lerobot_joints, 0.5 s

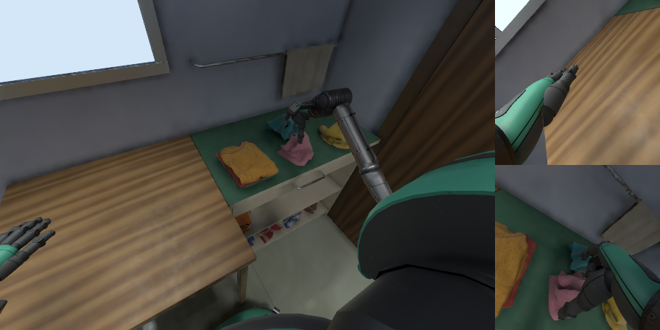R joints 16 36 15 95 32 -70 2, 535 -480 954, 13 -2 -99, 97 -20 14, 72, tips 15 -12 123, 15 106 123, 6 44 75, -10 40 67, -21 39 60. L joints -3 83 -24 124 26 -29 53, 434 291 892, 20 -4 -98, -94 25 -21, 29, tips 56 -104 74, 27 -144 97, 4 -153 102, -18 -145 97, -40 -122 85. Torso joints 316. Base. Head -29 43. Camera 97 -40 1374, 60 -35 -72, -48 -88 3
{"right_j1.pos": 15.6, "right_j2.pos": 35.9, "right_j3.pos": 15.1, "right_j4.pos": 94.9, "right_j5.pos": 32.3, "right_j6.pos": -70.1, "right_j7.pos": 1.5, "right_grip.pos": 75, "right_thumb_x.pos": 15.1, "right_thumb_y.pos": -12.4, "right_thumb_z.pos": 122.7, "right_index_x.pos": 14.9, "right_index_y.pos": 106.2, "right_index_z.pos": 123.4, "right_middle_x.pos": 6.2, "right_middle_y.pos": 43.7, "right_middle_z.pos": 74.7, "right_ring_x.pos": -9.9, "right_ring_y.pos": 40.4, "right_ring_z.pos": 66.5, "right_little_x.pos": -21.4, "right_little_y.pos": 39.2, "right_little_z.pos": 60.2, "left_j1.pos": -3.3, "left_j2.pos": 83.2, "left_j3.pos": -24.0, "left_j4.pos": 123.6, "left_j5.pos": 25.5, "left_j6.pos": -29.1, "left_j7.pos": 52.9, "left_grip.pos": 31, "left_thumb_x.pos": 56.1, "left_thumb_y.pos": -103.9, "left_thumb_z.pos": 74.2, "left_index_x.pos": 27.0, "left_index_y.pos": -143.6, "left_index_z.pos": 97.1, "left_middle_x.pos": 4.5, "left_middle_y.pos": -153.1, "left_middle_z.pos": 102.0, "left_ring_x.pos": -18.1, "left_ring_y.pos": -144.7, "left_ring_z.pos": 97.2, "left_little_x.pos": -40.2, "left_little_y.pos": -122.5, "left_little_z.pos": 85.5, "t1.pos": 316.1, "forward.pos": 0.0, "left.pos": 0.0, "turn_left.pos": 0.0, "pan.pos": -28.6, "tilt.pos": 43.0}

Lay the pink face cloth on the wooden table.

{"right_j1.pos": 18.1, "right_j2.pos": 36.5, "right_j3.pos": 13.0, "right_j4.pos": 88.7, "right_j5.pos": 35.9, "right_j6.pos": -68.0, "right_j7.pos": -4.2, "right_grip.pos": 57, "right_thumb_x.pos": 15.2, "right_thumb_y.pos": -4.8, "right_thumb_z.pos": 124.9, "right_index_x.pos": 14.9, "right_index_y.pos": 97.0, "right_index_z.pos": 125.9, "right_middle_x.pos": 6.3, "right_middle_y.pos": 43.7, "right_middle_z.pos": 73.7, "right_ring_x.pos": -9.9, "right_ring_y.pos": 40.4, "right_ring_z.pos": 65.5, "right_little_x.pos": -21.3, "right_little_y.pos": 39.2, "right_little_z.pos": 59.6, "left_j1.pos": -3.3, "left_j2.pos": 83.2, "left_j3.pos": -24.0, "left_j4.pos": 123.6, "left_j5.pos": 25.5, "left_j6.pos": -29.1, "left_j7.pos": 52.9, "left_grip.pos": 30, "left_thumb_x.pos": 55.8, "left_thumb_y.pos": -104.2, "left_thumb_z.pos": 74.5, "left_index_x.pos": 26.9, "left_index_y.pos": -143.8, "left_index_z.pos": 97.3, "left_middle_x.pos": 4.8, "left_middle_y.pos": -152.5, "left_middle_z.pos": 102.5, "left_ring_x.pos": -18.1, "left_ring_y.pos": -144.8, "left_ring_z.pos": 97.2, "left_little_x.pos": -40.3, "left_little_y.pos": -122.5, "left_little_z.pos": 85.5, "t1.pos": 316.1, "forward.pos": 0.0, "left.pos": -0.1, "turn_left.pos": 0.0, "pan.pos": -28.5, "tilt.pos": 43.0}
